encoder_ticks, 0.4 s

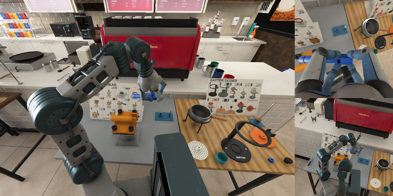R joints 57 83 -3 81 16 80 94, -172 -365 364, -31 -20 -93, -35 93 -8, 32, tips 0 -25 156, 26 0 156, 0 26 157, -26 0 156. Torso joints 560. Base. Head -98 39. Camera -72 78 723, -10 -77 -64, -99 13 0
2701,2987,2019,2970,2235,2953,3114,32,0,-25,156,26,0,156,0,26,157,-26,0,156,560,0,0,2048,937,2497

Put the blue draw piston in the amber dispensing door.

2710,3053,2025,3039,2121,2880,3133,17,0,-2,144,-6,-1,137,0,-9,136,8,-1,135,560,0,0,2048,938,2497
